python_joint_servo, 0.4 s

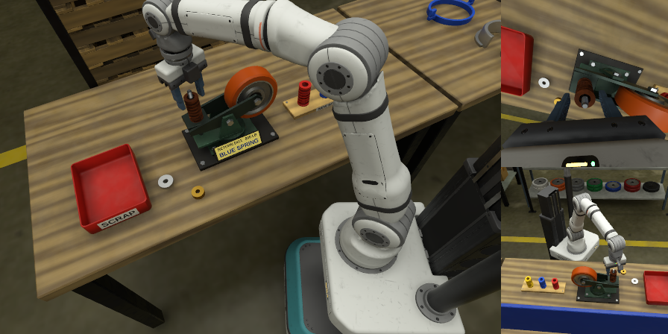R joints 31 19 80 0 82 -169, 520 -274 199, -1 0 -100, -66 -75 1, 55. Torso joints 302. Base. Camera 320 321 741, 6 -57 -82, -100 -3 -6
arm.servo_j([0.534, 0.326, 1.390, -0.007, 1.429, -2.952])
arm.gripper.move(0.055)
torso.move(0.302)
base.move(0.000, 0.000, 0.000)

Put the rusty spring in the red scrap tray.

arm.servo_j([0.533, 0.327, 1.424, -0.007, 1.394, -2.951])
arm.gripper.move(0.028)
